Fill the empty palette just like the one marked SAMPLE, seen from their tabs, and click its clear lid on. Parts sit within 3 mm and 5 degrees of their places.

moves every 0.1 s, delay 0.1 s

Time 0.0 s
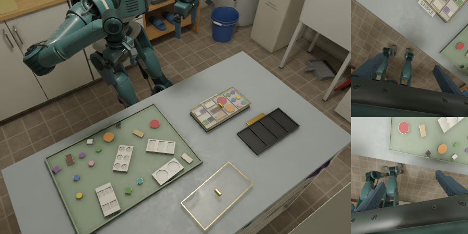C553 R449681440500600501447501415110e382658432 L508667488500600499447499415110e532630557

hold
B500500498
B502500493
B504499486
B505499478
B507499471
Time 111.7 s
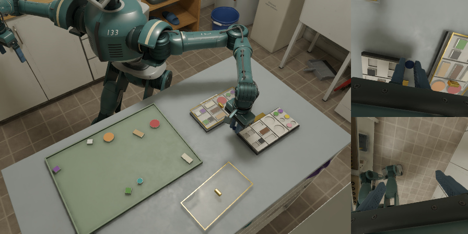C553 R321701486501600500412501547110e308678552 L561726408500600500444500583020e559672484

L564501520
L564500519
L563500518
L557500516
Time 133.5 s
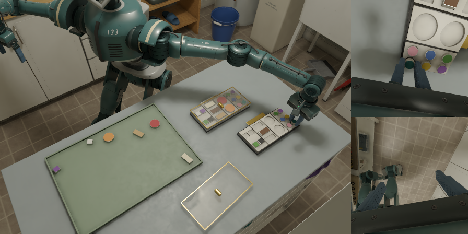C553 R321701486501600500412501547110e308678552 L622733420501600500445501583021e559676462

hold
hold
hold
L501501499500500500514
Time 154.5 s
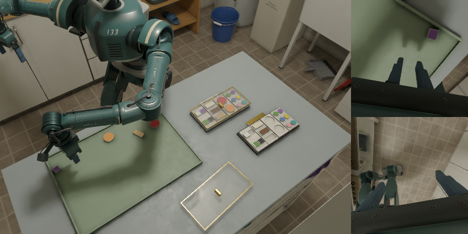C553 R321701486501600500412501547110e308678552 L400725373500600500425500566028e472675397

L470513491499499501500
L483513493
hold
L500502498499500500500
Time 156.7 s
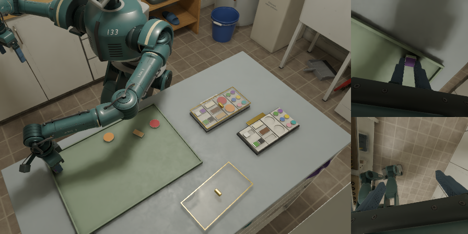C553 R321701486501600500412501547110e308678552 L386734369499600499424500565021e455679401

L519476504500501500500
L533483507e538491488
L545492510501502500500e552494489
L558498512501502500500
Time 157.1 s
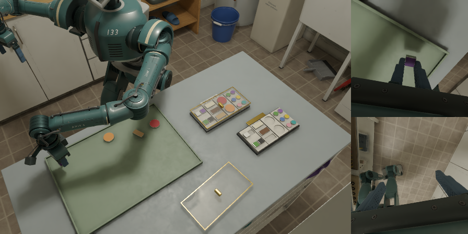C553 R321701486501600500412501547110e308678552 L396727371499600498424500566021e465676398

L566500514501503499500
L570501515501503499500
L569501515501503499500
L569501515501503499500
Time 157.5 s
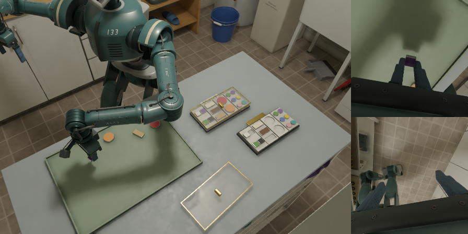C553 R321701486501600500412501547110e308678552 L424726377499600498427500569021e493677397

L570501515501503499500
L570500515501503499500
L570500515501503499500
L569501516501503500500
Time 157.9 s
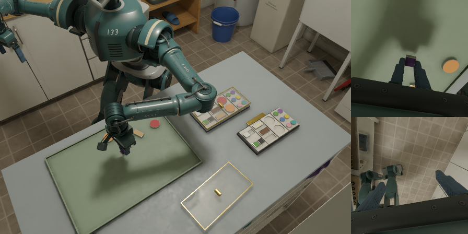C553 R321701486501600500412501547110e308678552 L456726384500600499431501572021e528677410

L569501516501503500500
L569501515501503499500
L569500514501503499500
L569500515501503500500
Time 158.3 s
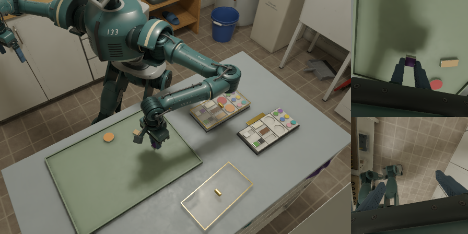C553 R321701486501600500412501547110e308678552 L486726390500600499434501575021e548674433

L569500515500503500500e530494561
L569500515500503500500
L568500514
L568501514501502499500
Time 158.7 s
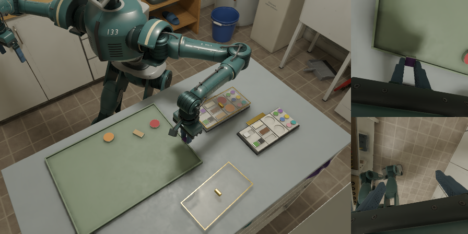C553 R321701486501600500412501547110e308678552 L512726395499600499437500578021e557672453

L568500514500503499500e505499545
L568500514500503499500
L568500514500503500500
L568500514500503500500
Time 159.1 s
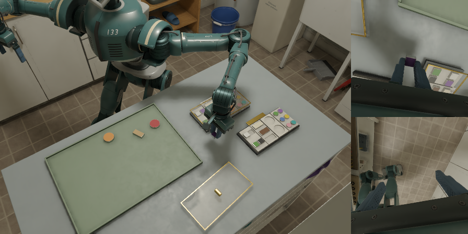C553 R321701486501600500412501547110e308678552 L541726401500600499440501580021e560671473

L567500514500503499500
L561500513500503499500e499502513
L551502510
L537507507500502499500
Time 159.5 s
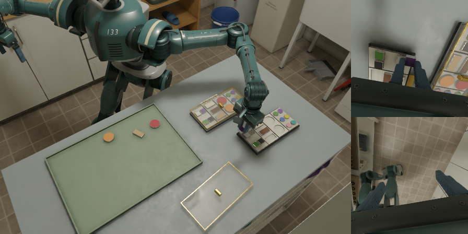C553 R321701486501600500412501547110e308678552 L570727408500600499443500582021e559670483

L525512505
L513509502
hold
hold
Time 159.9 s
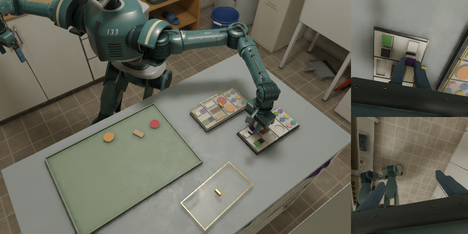C553 R321701486501600500412501547110e308678552 L578730409501600500444501583021e559671483

L499500499
hold
hold
L500504500
L500508500
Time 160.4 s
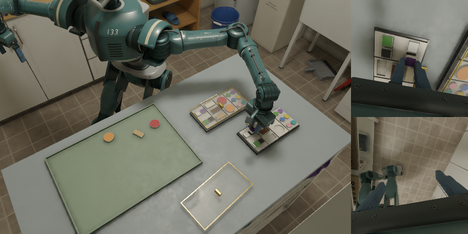C553 R321701486501600500412501547110e308678552 L577730409501600500444501583021e559671483

L500508500
L499506500
L499505500
L500505499
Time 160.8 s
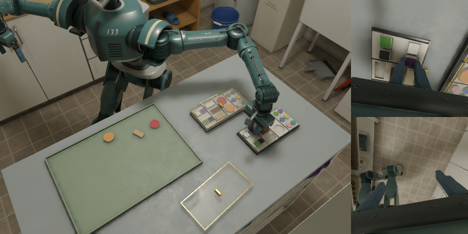C553 R321701486501600500412501547110e308678552 L577733409501600500444501583021e559671483

hold
hold
hold
L500502500500500500515
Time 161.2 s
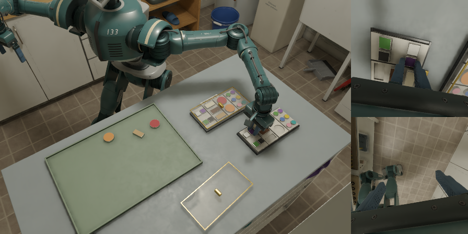C553 R321701486501600500412501547110e308678552 L577734409501600499444501583021e560671482

L500502500500500500504
L500497500
L500490501
L495483499500502500500
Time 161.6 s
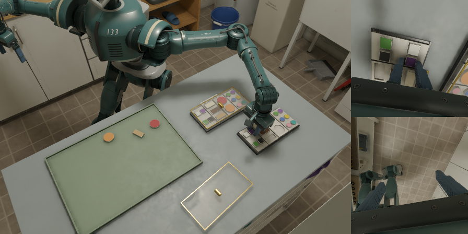C553 R321701486501600500412501547110e308678552 L577732409501600499444501583025e559671483

L487478497500504500500
L475481494500507500507
L462491492500510500500e500500499
L448498490500514500500e501504494
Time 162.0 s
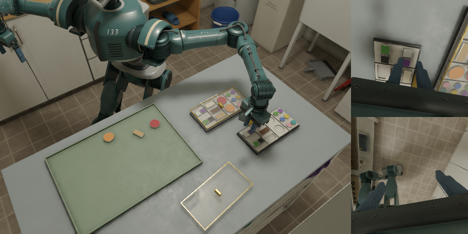C553 R321701486501600500412501547110e308678552 L567725407501600499453501588032e559669482

L436500489500517500500
L430500489500518500500
L429500492500518501500
L428500494500519501500e500504470
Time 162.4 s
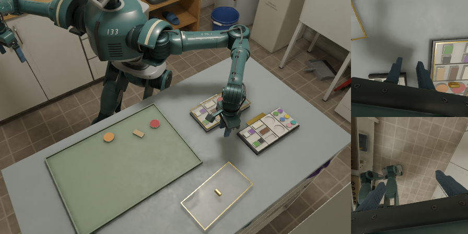C553 R321701486501600500412501547110e308678552 L542725403501600499474502596032e560670478

L428500497500519501500e499506466
L429500499501519501500
L429500501501519501500
L430500503500519500500
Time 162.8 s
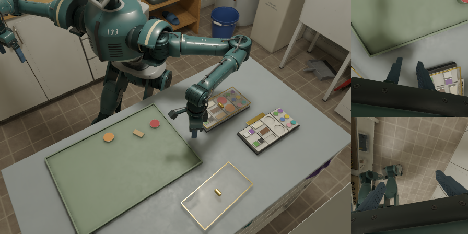C553 R321701486501600500412501547110e308678552 L508725402500600499505501600032e558671458

L432500505500518500500
L433500506500519501500
L434501508500519501500
L439502509500518501500
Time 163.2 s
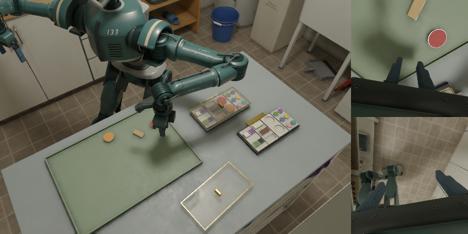C553 R321701486501600500412501547110e308678552 L479725405500600499532501595032e549674433

L447504509500515501500
L459508507500512501500e469504464
L472513505500508500500
L484512503500505500500
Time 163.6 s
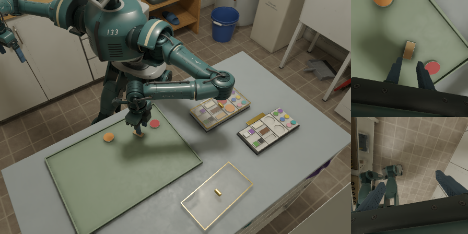C553 R321701486501600500412501547110e308678552 L461729408500600499549501587032e536676417

L493507502
hold
hold
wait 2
L501508500
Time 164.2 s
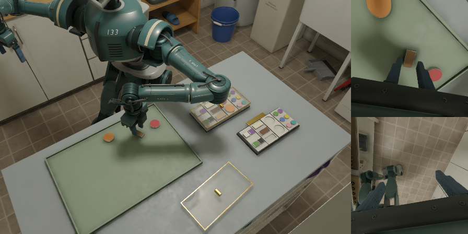C553 R321701486501600500412501547110e308678552 L459730408499600499551501586032e534677416

L501515500
L501515500
L500511500
L500506500
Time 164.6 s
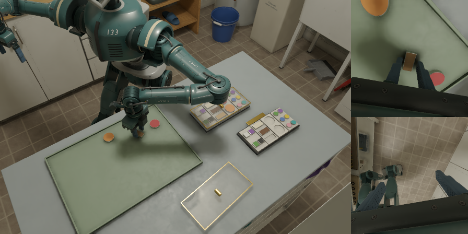C553 R321701486501600500412501547110e308678552 L459735408500600499551501586032e535678416

hold
hold
L500500500500500500480
hold
hold
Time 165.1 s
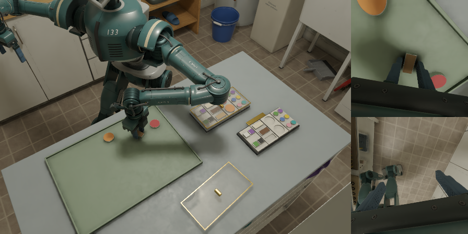C553 R321701486501600500412501547110e308678552 L459737408499600499551501586026e535678416

hold
hold
hold
L500493500
L501486500
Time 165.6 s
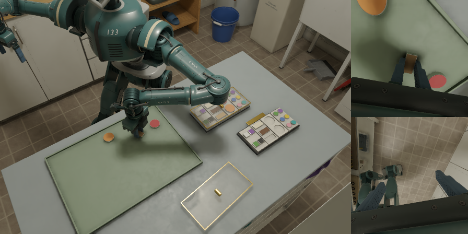C553 R321701486501600500412501547110e308678552 L459737408500600499551501586021e535678416

L506479498500498500500
L514477496500496500500
L526483493500493500500
L536492490500490500500
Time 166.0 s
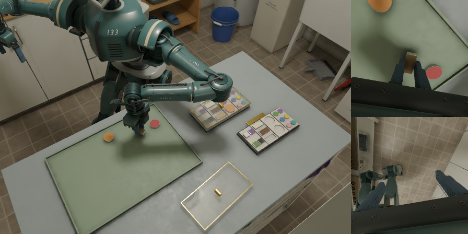C553 R321701486501600500412501547110e308678552 L462729408499600499548501588021e537676419

L546498487500488500500
L554500486500486500500
L558500486500485500500
L560499487500485499500
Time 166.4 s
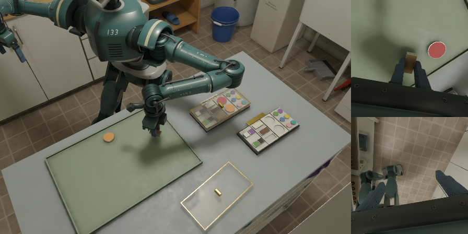C553 R321701486501600500412501547110e308678552 L481727402499600499533501595021e550674435

L561500489500485499500e518497544
L562500490500485500500
L564500492500485500500
L565500494500485499500
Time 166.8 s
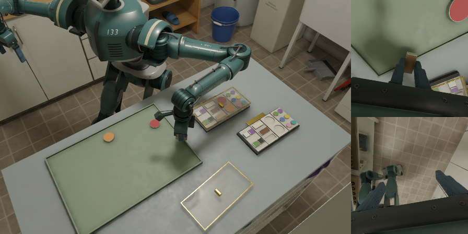C553 R321701486501600500412501547110e308678552 L507726397499600499511501599021e558672454

L565500495500485499500
L566500497500485499500e503499525
L566500499500485499500e502501521
L566500501500485499500e501501515
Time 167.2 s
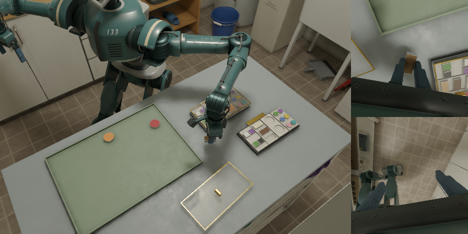C553 R321701486501600500412501547110e308678552 L539727395500600499486501599021e560670469

L567500503500485499500e500498511
Re500500500 L567500504500485499500e500499507
L566500506500485499500e500501504
L564500508500485499500
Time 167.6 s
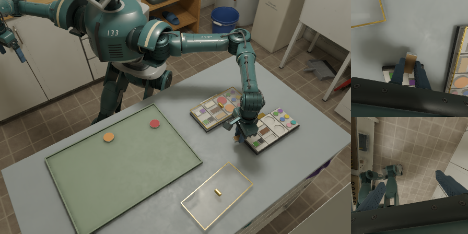C553 R321701486501600500412501547110e308678552 L567726397500600500464500593021e560670472

L558501509500486499500
L548502508500489499500
L535507506500492499500
L523512504500495499500
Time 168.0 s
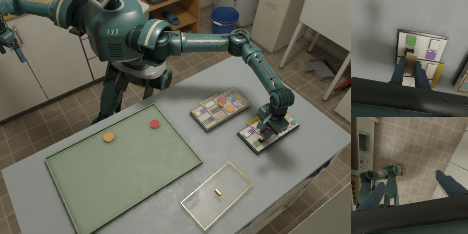C553 R321701486501600500412501547110e308678552 L588727400501600500449500586021e560670471

L510509501500497499500
L503503500
hold
hold
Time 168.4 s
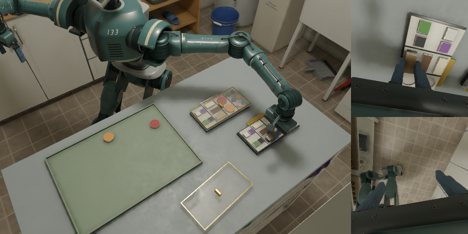C553 R321701486501600500412501547110e308678552 L595730402502600500444501583021e560671469

L499504499
L499508499
L500509500
L500507500
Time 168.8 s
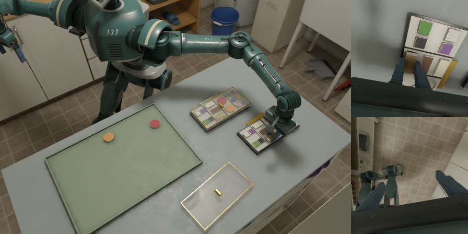C553 R321701486501600500412501547110e308678552 L595733401502600500444501583021e560671469

L500505500
L500504500
L500503500
hold
hold
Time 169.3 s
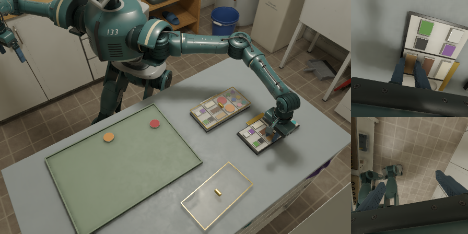C553 R321701486501600500412501547110e308678552 L595734401502600500444501583021e560671469

L500502500500500500514
L500502500500500500504
L500498500
L500491500
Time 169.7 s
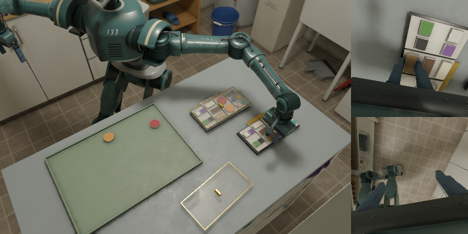C553 R321701486501600500412501547110e308678552 L595734401501600500444501583025e560671468

L496482500
L488477501
L477481501500500500529
L464491501
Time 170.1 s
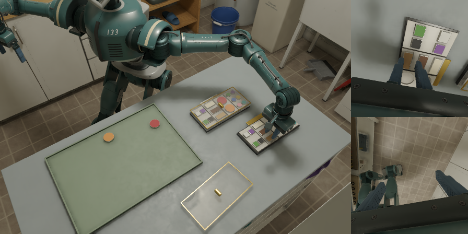C553 R321701486501600500412501547110e308678552 L591726401502600500444501583025e560670470

L452498501e500501517
L442500501e500502514
L437500501e500502508
Re500502499 L436500501
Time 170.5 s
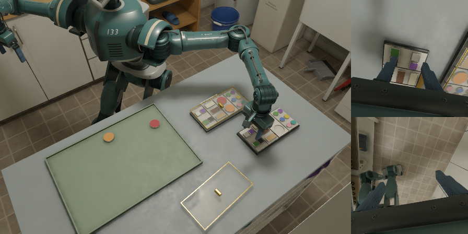C553 R321701486501600500412501547110e308677553 L567725402502600499444502583054e560669478

L435501501
L435501501
L434500500
L434500500
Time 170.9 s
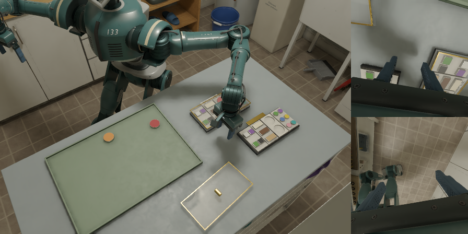C553 R321701486501600500412501547110e308678552 L539725402502600499444502583054e560669475

L435500501
L435500501e499505468
L436500501e495507459
L436500500e492506453
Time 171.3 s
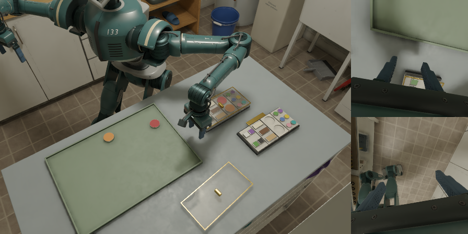C553 R321701486501600500412501547110e308678552 L511725403501600499444501583054e559670461

L435500500e487506447
L435500500
L436501501
L436500500
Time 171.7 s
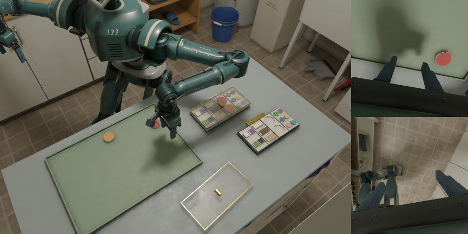C553 R321701486501600500412501547110e308678552 L487725403501600500444501583054e554672443

L436500500
L436500500
L436500501e449504450
L436500500499500501500
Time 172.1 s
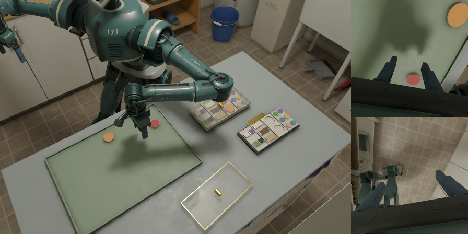C553 R321701486501600500412501547110e308678552 L456725404500600500444500583054e531677413

L439501500
L446505501
L458509501
L471513500
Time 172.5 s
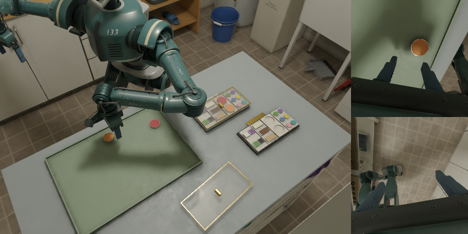C553 R321701486501600500412501547110e308678552 L435727404500600500444500583054e513678402

L483512500
L493507500
hold
hold
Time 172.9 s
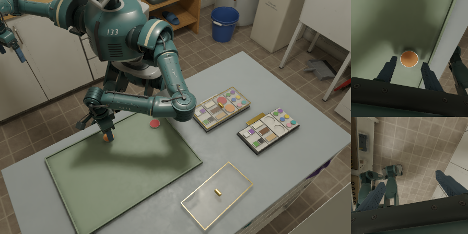C553 R321701486501600500412501547110e308678552 L429730404500600500444500583054e504680399

hold
hold
L500508499
L500515499
L500515500
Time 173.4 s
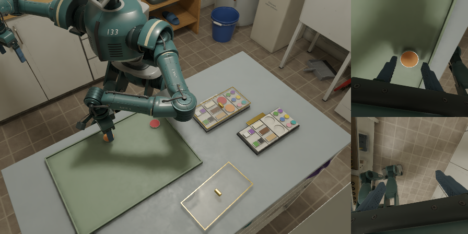C553 R321701486501600500412501547110e308678552 L429731404499600499444500583054e504681399

L500511501
L500505500500499501500
hold
L500500500500500500500
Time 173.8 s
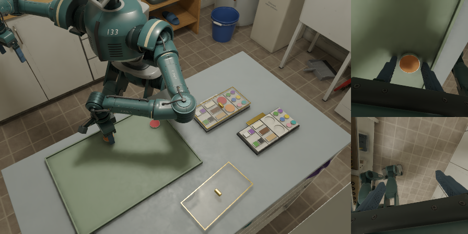C553 R321701486501600500412501547110e308678552 L429736404499600500444500583054e505683400

L500500500500500500481
L500500500500500500500
hold
hold
